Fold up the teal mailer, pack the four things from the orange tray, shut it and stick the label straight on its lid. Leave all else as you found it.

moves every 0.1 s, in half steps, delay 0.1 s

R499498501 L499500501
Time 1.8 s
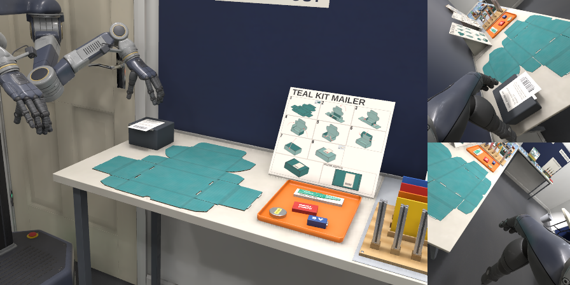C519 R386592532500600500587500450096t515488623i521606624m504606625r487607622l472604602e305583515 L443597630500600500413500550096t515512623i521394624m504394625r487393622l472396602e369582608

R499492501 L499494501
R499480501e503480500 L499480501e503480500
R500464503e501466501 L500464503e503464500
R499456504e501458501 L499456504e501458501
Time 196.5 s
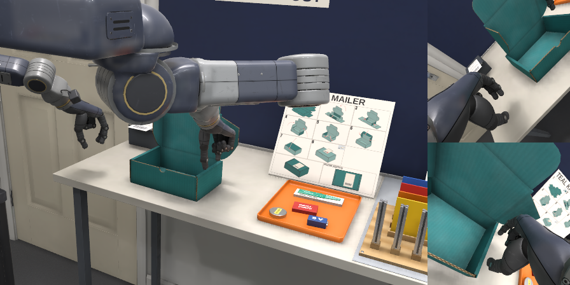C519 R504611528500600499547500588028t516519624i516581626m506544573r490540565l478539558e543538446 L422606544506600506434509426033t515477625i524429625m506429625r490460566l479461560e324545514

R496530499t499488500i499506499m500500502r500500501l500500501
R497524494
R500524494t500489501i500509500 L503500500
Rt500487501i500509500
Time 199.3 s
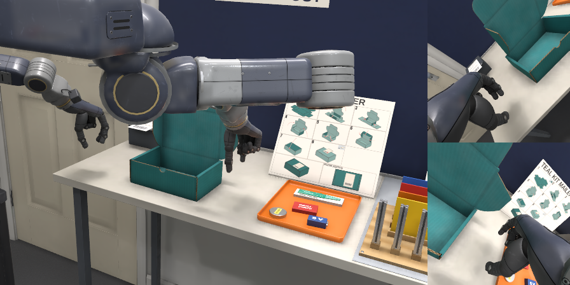C519 R524606516500600500547500588042t515508624i515586625m506543574r490540566l479539560e548532425 L423606544506600506433509426033t515478625i524429625m506429625r490460566l479461560e324545514

R589506498500498500500i500500499e502492466
R601512512t500505500i500496500m500500499r500500499l500500499e501498482 L500500497
R603516520t500502500i500498500m500501500r499500500l501500500e500504500 L500500497
R604520526t500505500i500494500m500500499r500500499
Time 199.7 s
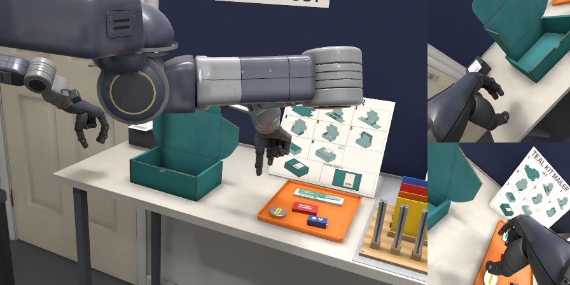C519 R545609518499600500546501589037t515511624i515583625m506544574r490540566l479539559e549532421 L423606544506600506433509426033t515478625i524429625m506429625r490460566l479461560e324546514

R602518527501498499500t500499500i500499500m500500501r500500501
R604518526t500499500
R599518524t500499500
R584516520501498499500t500501500e496536533
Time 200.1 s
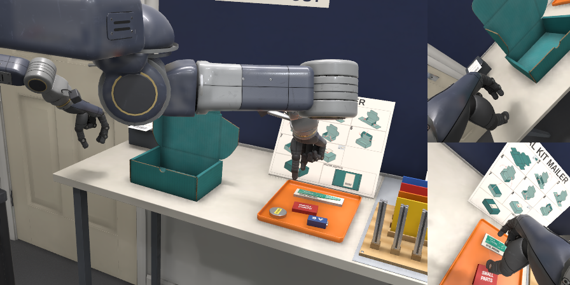C519 R569613524499600500546500589037t515511624i515582625m506544575r490540566l479539560e548539425 L423606544506600506433509426033t515478625i524429625m506429625r490460566l479461560e324545514

R565510516t500501500e495524531
R535504507e496516516
R508500500
hold
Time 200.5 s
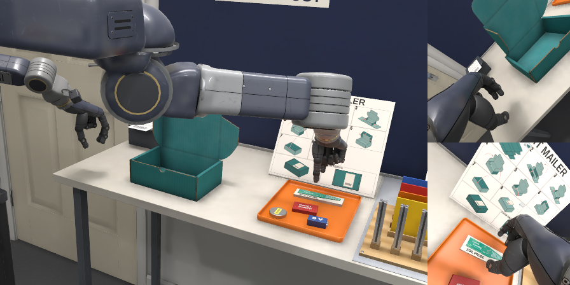C519 R578615526499600500545500589036t515512624i515582625m506544575r490540567l479539560e548542429 L423606544506600506433509426033t515478625i524429625m506429625r490460566l479461560e324545514

hold
hold
hold
R504526496500494500500
R507552493500490500500
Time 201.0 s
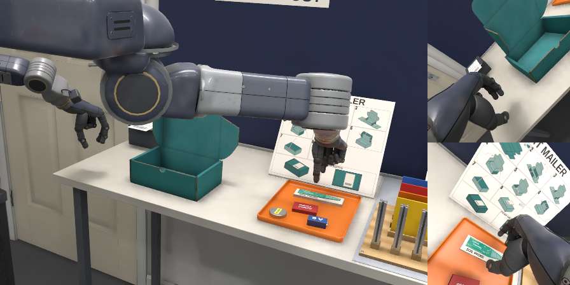C519 R578615526500600501544499590036t515512624i515582625m506544575r490540567l479539560e548545429 L423606544506600506433509426033t515478625i524429625m506429625r490460566l479461560e324545514

R506562491500490500500
R504556496t500501500i500499500
R500538497500498500500e493522513
R499520499
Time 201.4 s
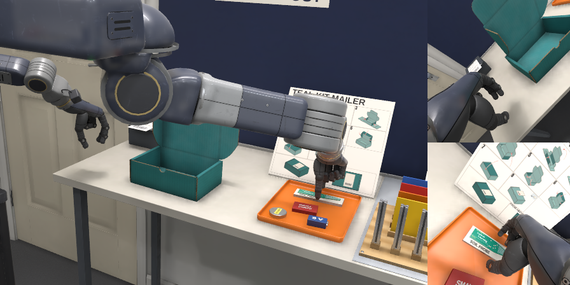C519 R580627525500600500539500592036t515512624i515582625m506544575r490540567l479539560e546553430 L423606544506600506433509426033t515478625i524429625m506429625r490460566l479461560e324545514

R500506497
hold
hold
R499500499t500503500i500497500
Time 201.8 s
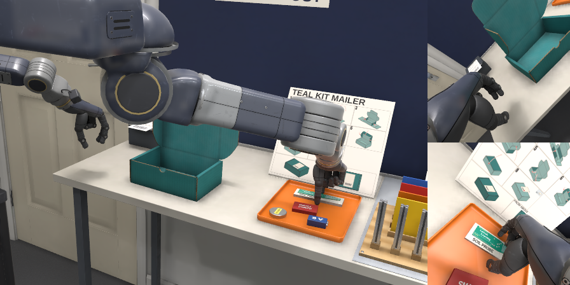C519 R579630525500600500539500592035t515512624i515581625m506544575r490540567l479539560e546554430 L423606544506600506433509426033t515478625i524429625m506429625r490460566l479461560e324545514

Rt500505500i500494500m500500499r500500499l500500499
Rt501511499i501489499m500500497r500500497l500500498
Rt501515498i502485498l500500497
Rt500514498i501487498m500500497r500500497
Rt500510499m500500497r500500497l501500497
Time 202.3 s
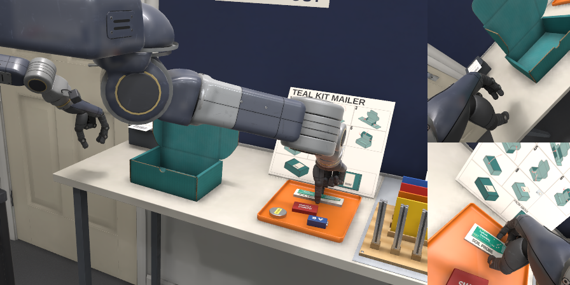C519 R579630525500600500539500592022t516521624i516572625m506544572r490540564l479539557e546554430 L423606544506600506433509426033t515478625i524429625m506429625r490460566l479461560e324545514

Rm500500497r500500497
Rt501512498i501489498m500500497r500500497l501501498
Ri502488498m500500497r500500497l500500498
Ri501488498m500500497l500500498
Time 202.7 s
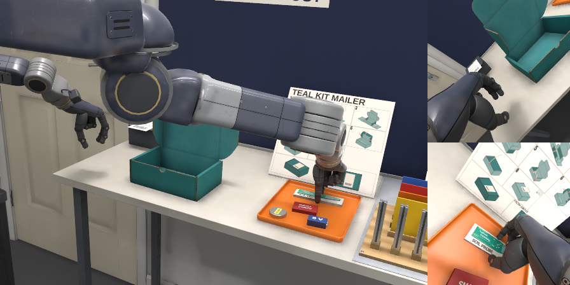C519 R579630525500600500539500592021t515522624i515572625m506544569r490540561l479540555e546554430 L423606544506600506433509426033t515478625i524429625m506429625r490460566l479461560e324545514

Rt501514497i501486497m500500497r500501498l500500498
hold
Rm500501497r499501498l500501499
hold
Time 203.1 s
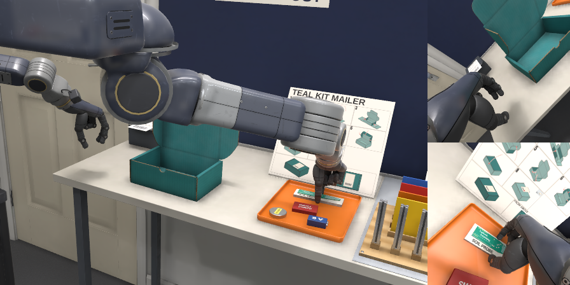C519 R579630525500600500539500592021t515522624i515571625m506544565r491540558l479540552e546554430 L423606544506600506433509426033t515478625i524429625m506429625r490460566l479461560e324545514

hold
R499484499r500502499l500501499
R497466497
R480454495
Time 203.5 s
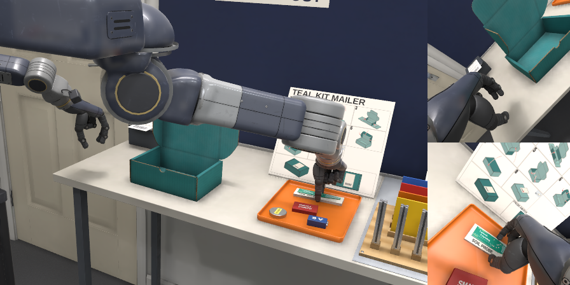C519 R579628525500600500539500592021t515522624i515571625m506545563r490542556l478541551e546553430 L423606544506600506433509426033t515478625i524429625m506429625r490460566l479461560e324545514

R457450489500502500500
R430456482500504500500e511444474
R411464477500504500500e508440474
R404468476500504500500
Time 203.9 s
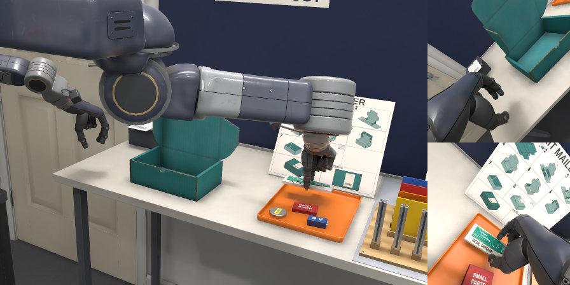C519 R568619522500600500541500591021t516522624i515571625m506545563r490542556l478542551e548543425 L423606544506600506433509426033t515478625i524429625m506429625r490460566l479461560e324545514

R402468477500506500500
R402468477
R402468477500504503500e500478492
R402470477500506503500e499482504
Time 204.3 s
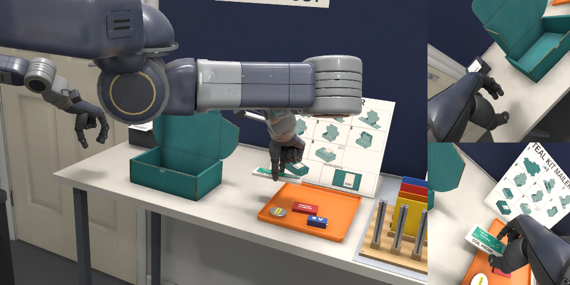C519 R546611517501600500543499590021t516522624i515571625m506545563r490542556l478542551e549535420 L423606544506600506433509426033t515478625i524429625m506429625r490460566l479461560e324545514

R405470483e499488513
R405476497500504500500e498496534
R407486512e495502557
R410492532e490508576
